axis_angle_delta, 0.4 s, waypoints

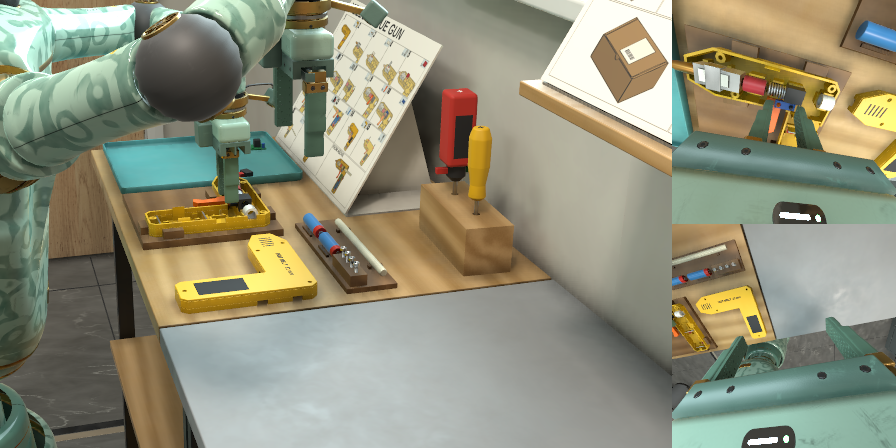R 441 -262 261, 0 1 -100, 0 -100 -1, 110. L 449 136 51, 2 0 -100, 1 -100 0, 31. Base. Camera 95 -1418 616, 30 88 -36, 95 -32 2

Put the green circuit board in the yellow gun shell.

right position: 0.0 0.0 0.0
left position: 1.4 3.5 3.0; rotation: 0.00 0.00 1.00 9.2; gripper: 2.4
base: 0.0 0.0 0.0
